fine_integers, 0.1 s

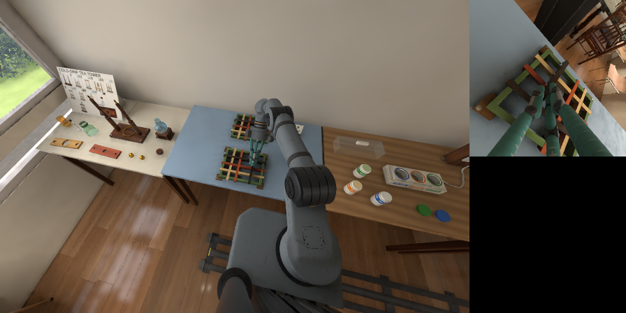R 468 185 44, -68 0 -73, -73 1 68, 14. Base. Camera 6 184 876, 50 11 -86, 22 -98 0
46776,18512,4439,17757,-17897,-6962,1440,0,0,0

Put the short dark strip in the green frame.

46776,18590,3838,17775,-17912,-6956,38,1,-3,0
